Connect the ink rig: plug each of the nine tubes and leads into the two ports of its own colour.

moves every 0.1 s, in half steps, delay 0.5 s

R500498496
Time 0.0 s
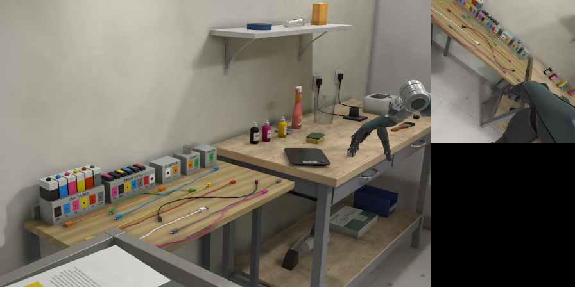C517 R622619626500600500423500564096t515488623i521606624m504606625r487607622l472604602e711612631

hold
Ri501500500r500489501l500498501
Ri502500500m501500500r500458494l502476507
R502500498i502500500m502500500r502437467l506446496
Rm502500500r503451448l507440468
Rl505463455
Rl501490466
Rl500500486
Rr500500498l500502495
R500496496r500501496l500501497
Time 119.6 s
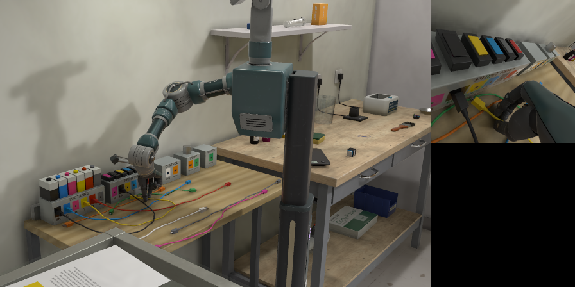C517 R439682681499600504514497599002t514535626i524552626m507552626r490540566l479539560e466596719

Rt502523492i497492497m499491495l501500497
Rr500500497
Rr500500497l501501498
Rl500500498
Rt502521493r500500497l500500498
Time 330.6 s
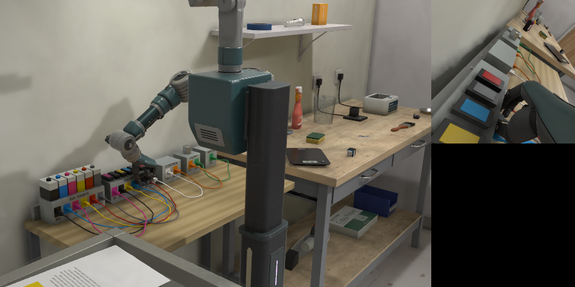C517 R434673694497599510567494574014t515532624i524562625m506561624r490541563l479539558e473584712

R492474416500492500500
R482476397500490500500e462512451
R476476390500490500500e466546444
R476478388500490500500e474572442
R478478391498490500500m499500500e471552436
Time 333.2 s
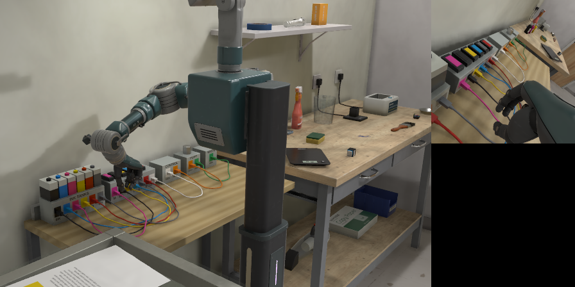C517 R427658646494599509555496584015t515532624i524562625m506563625r490540566l478539560e457590684

hold
hold
hold
hold
hold
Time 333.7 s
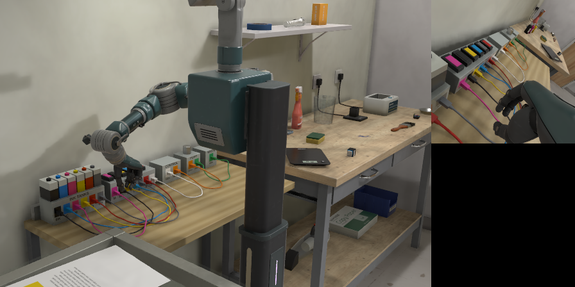C517 R427658646494599509555496584015t515532624i524562625m506563625r490540566l478539560e457590684

done
